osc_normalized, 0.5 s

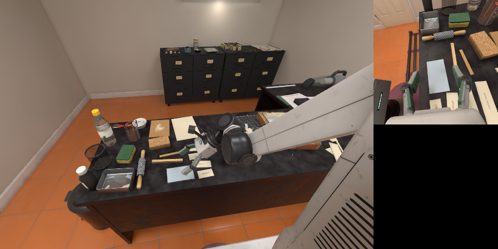R 422 154 834, -1 70 -72, 100 1 0, 85. Base. Camera 65 188 1338, 76 -11 -64, -14 -99 0

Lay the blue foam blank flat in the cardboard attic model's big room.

[-0.008, 0.010, -0.016, 0.006, 0.000, 0.011, -0.35, 0.000, 0.000, 0.000]
